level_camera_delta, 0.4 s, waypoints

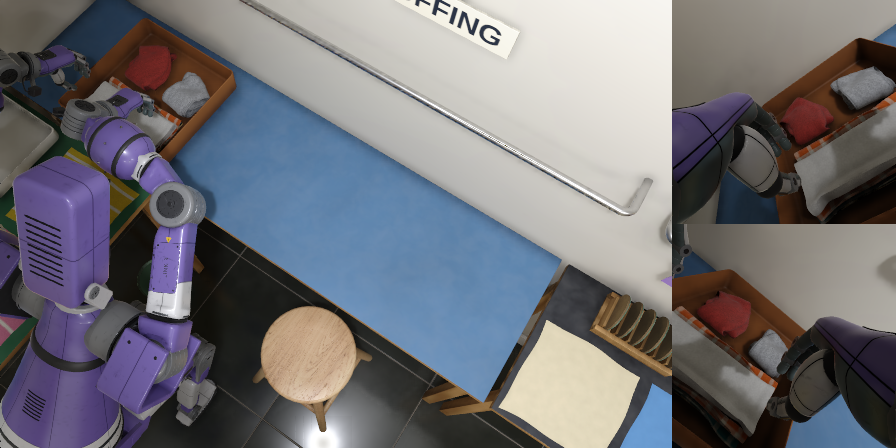R -494 1194 741, 5 99 10, 44 -12 89, 31, tips 15 24 124, 21 70 125, 4 70 125, -12 70 122. L -658 1193 852, 7 99 10, -56 12 -82, 30, tips 15 -24 124, 21 -69 125, 4 -69 125, -12 -70 122. Base. Camera 2126, 1 93 35, 100 -1 0

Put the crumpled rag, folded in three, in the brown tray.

R527463478499500500541t500477500i500523500m500522500r500522500 L493458489500500501540t500523500i500478500m500477500r500479500 B500500500
